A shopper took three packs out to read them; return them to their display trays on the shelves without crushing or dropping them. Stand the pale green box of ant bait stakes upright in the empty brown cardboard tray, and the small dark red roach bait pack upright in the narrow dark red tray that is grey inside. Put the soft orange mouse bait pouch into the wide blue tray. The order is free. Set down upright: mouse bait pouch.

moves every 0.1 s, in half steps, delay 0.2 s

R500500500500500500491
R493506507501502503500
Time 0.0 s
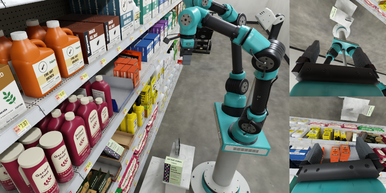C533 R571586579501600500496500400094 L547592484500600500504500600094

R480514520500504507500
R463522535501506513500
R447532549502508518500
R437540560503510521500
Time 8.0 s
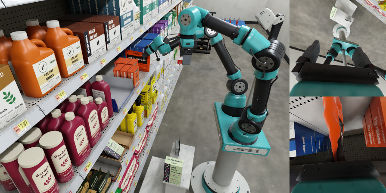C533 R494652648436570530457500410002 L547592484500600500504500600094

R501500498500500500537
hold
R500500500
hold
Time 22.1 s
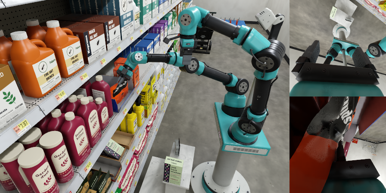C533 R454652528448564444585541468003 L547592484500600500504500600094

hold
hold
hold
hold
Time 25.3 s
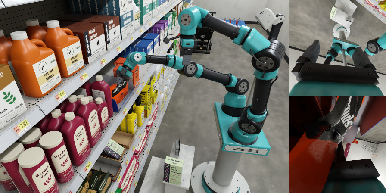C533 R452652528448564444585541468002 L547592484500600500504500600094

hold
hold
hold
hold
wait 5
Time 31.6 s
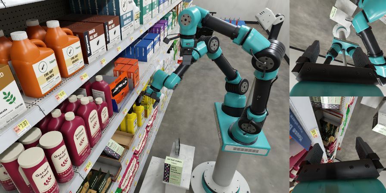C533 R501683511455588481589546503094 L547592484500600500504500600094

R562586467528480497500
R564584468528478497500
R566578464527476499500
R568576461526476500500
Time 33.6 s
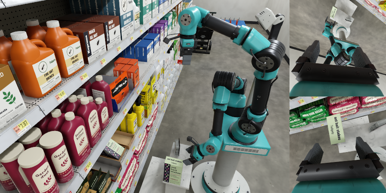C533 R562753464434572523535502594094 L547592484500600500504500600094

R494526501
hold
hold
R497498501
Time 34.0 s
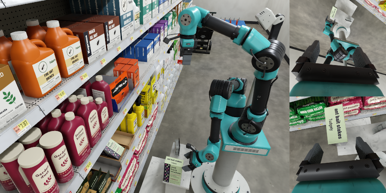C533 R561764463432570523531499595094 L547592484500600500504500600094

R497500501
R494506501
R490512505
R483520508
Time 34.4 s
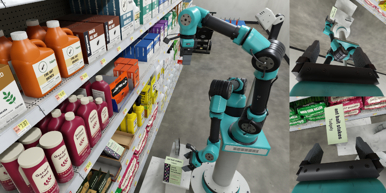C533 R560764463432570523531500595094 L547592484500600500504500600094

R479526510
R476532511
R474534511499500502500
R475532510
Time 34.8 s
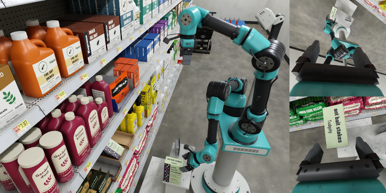C533 R557768465432570523531500595094 L547592484500600500504500600094

R476530511
R481522507
R487516506
R493508503
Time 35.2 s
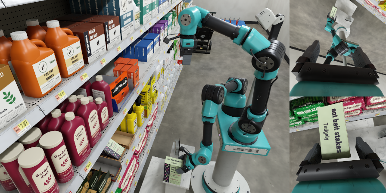C533 R552775467432569522531500595094 L547592484500600500504500600094

hold
hold
R500500500500502500463
hold
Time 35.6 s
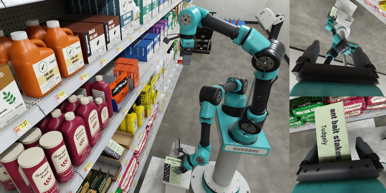C533 R550777468432569522531500595094 L547592484500600500504500600094

hold
hold
hold
hold
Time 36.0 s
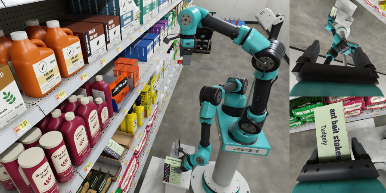C533 R550777468432569523532500595068 L547592484500600500504500600094

hold
hold
R500486500500500500497
R498472503
R493454507
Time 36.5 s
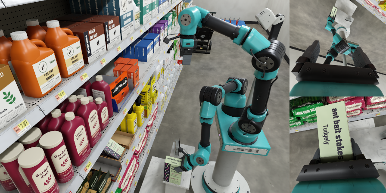C533 R550777468432570523532500595060 L547592484500600500504500600094

R487444516
R476436530
R464436544502500501500
R453440553
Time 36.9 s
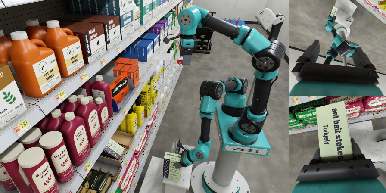C533 R548767470432570523532500595060 L547592484500600500504500600094

R449444560
R445448567
R442452567
R440456571
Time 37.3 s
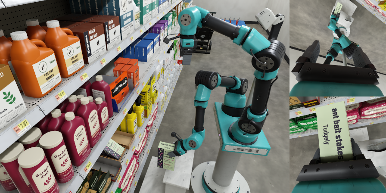C533 R537754482432570523532500595060 L547592484500600500504500600094

R440462571
R436468573501498503500
R435474575
R435482575
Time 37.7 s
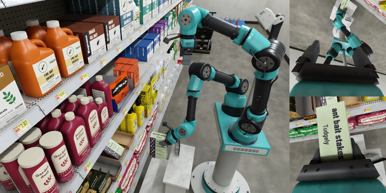C533 R524745497432569523532500595060 L547592484500600500504500600094

R434486576
R435490577
R437494576
R439496572
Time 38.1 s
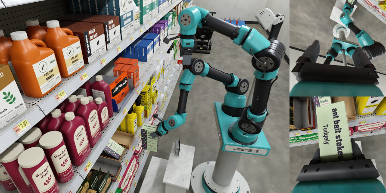C533 R509742514431569522531500595060 L547592484500600500504500600094

R444500564
R457500548
R470500535
R485498519
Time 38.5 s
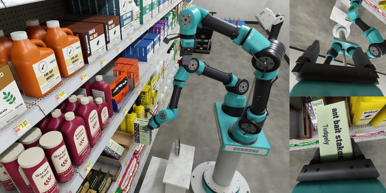C533 R496742528431569522531500595060 L547592484500600500504500600094

hold
hold
R501500498
hold
hold
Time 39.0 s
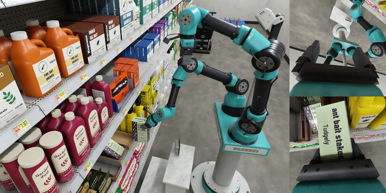C533 R494742532431569522531500595060 L547592484500600500504500600094

R485498505
R469500511
R450500518
R435500522
R423500526
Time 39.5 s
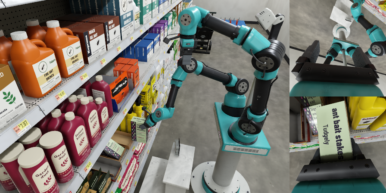C533 R489742533431569522531500595060 L547592484500600500504500600094

R418502528
R415500528
R418502528
R426508526
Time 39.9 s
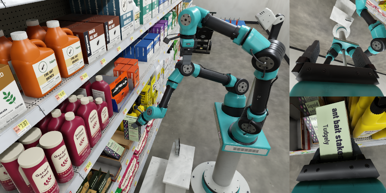C533 R474742538431569522531500595060 L547592484500600500504500600094

R436516521
R452526514
R469534511500500500500
R484540506
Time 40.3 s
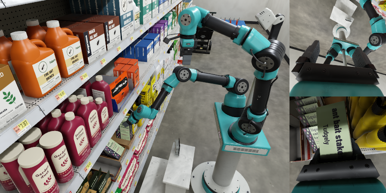C533 R458745543431569522531500595060 L547592484500600500504500600094

R494540501
R498534499502500501500
R500524500
R500510500
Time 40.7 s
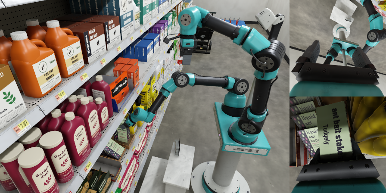C533 R454753545432570522531500595060 L547592484500600500504500600094

hold
hold
hold
R500502500
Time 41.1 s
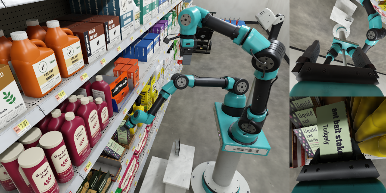C533 R453757545432569522531500595060 L547592484500600500504500600094

R500506500
R500508500
R500508500
R500508500
R500508500
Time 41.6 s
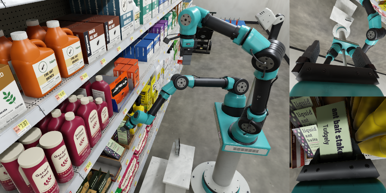C533 R453758545432569522531500595060 L547592484500600500504500600094

R500506500
R500498500
hold
hold
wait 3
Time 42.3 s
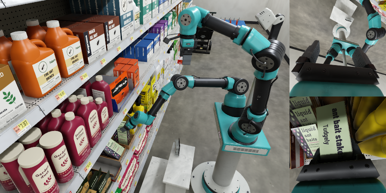C533 R453759545432569522531500595060 L547592484500600500504500600094

R500500500500500500523
hold
hold
hold
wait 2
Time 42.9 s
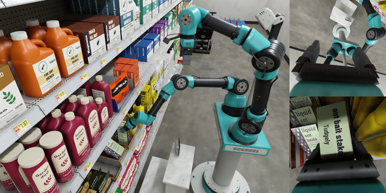C533 R453759545432569522531500595082 L547592484500600500504500600094

R501498498
R508490495
R516480494
R526472493
R535466490
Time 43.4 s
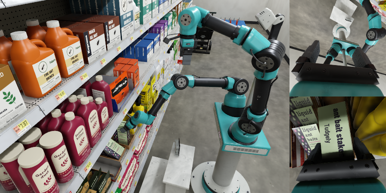C533 R455757544432569522531500595083 L547592484500600500504500600094

R545464486
R555464481
R566470476
R574476474
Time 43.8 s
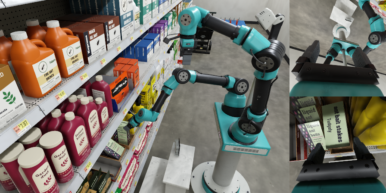C533 R463750542431569522531500595083 L547592484500600500504500600094

R576484475
R570490476
R555494481
R538496486
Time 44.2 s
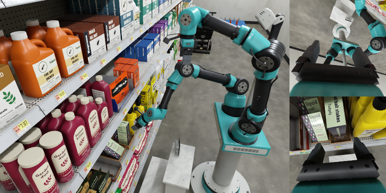C533 R479745536431569522531500595083 L547592484500600500504500600094

R519498493
hold
hold
L502520501499494497491
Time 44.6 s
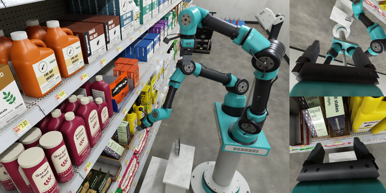C533 R486744534431569522531500595083 L547592484500600500504500600094

L504542505500488493500
L506564506500484488500
L508582505501478484500
L508598505502474482500
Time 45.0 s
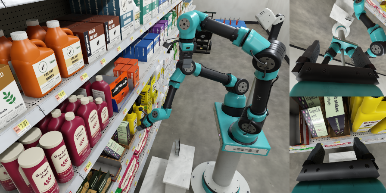C533 R486744534432569522531500595083 L548598484504600500499500600094

L509606508503472481500
L511608509505472482500
L511606509505472482500
L511606509506470480500
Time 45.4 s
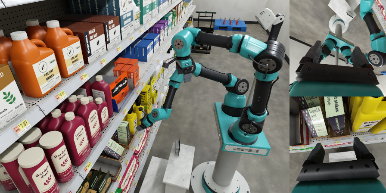C533 R486744534432569522531500595083 L549620486517598504479500598085

L508608510508470481500
L508606510509472482500
L510606511509472482500
L510606511509472482500
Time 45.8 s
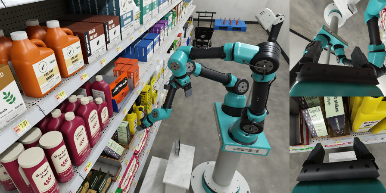C533 R486744534432569522531500595083 L552644488529595514458500591085

L508604510510472485500
L505606510511470486500
L507604512513470484500
L507606512514472485500
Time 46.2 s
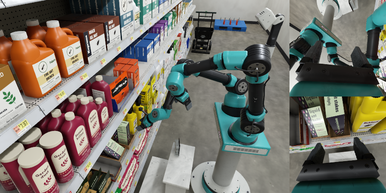C533 R486744534432569522531500595083 L554670491537588530437500577085

L507604512515472488500
L505604510515472488500
L505604510515472488500
L505606510515470488500
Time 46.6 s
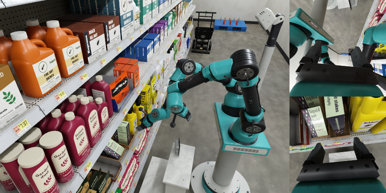C533 R486744534432569522531500595083 L555691493538581546423500564085

L505606510517470489500
L502606511517470492500
L502606511517472492500
L502606511519472493500
